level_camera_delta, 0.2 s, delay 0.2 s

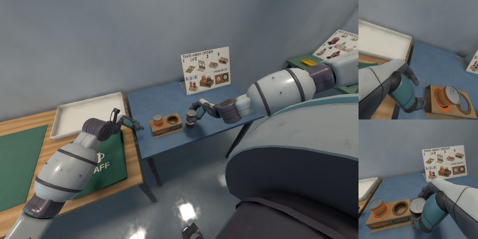R 70 572 506, -58 81 3, 6 1 100, 48, tips 22 25 153, 30 92 154, 6 93 154. L -236 622 479, 69 68 24, 57 -31 -76, 25, tips 21 -26 153, 22 -90 155, 9 -54 93. Base. Head -38 50. Camera 719, 0 77 64, 100 0 0

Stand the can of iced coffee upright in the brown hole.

R433458531500504502485t502515497i500490498m500496499 L500501500500500500499t500500500i500500499m500500500
